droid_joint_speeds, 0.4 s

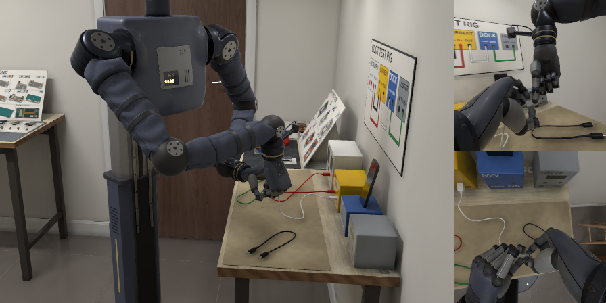R joints 47 -2 -76 85 48 -91 83, 350 151 128, -62 15 -77, 78 3 -63, 0, tips 16 39 124, 17 56 126, 7 45 63, -10 43 56, -22 42 51. L joints -17 44 -56 110 -95 -63 147, 350 165 115, 78 -32 -54, -63 -35 -69, 12, tips 18 -28 107, 18 -66 108, 6 -43 74, -10 -41 66, -22 -39 60. Torso joints 837. Base. Camera 1165 -930 685, -64 70 -30, 74 67 1

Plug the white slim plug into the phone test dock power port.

[0.00, 0.00, 0.00, 0.00, 0.00, 0.00, 0.00, 1.00, 0.000, 0.000, 0.000, 0.000, 0.000, 0.000, 0.000, 0.000, 0.000, 0.000, 0.000, 0.000, 0.000, 0.000, 0.000, 0.00, 0.00, 0.00, 0.00, 0.01, 0.00, -0.01, 0.95, 0.000, -0.013, 0.000, 0.000, 0.011, -0.001, 0.000, 0.000, 0.000, 0.000, 0.000, 0.000, 0.000, 0.000, 0.000, 0.000, 0.000, 0.000, 0.000]
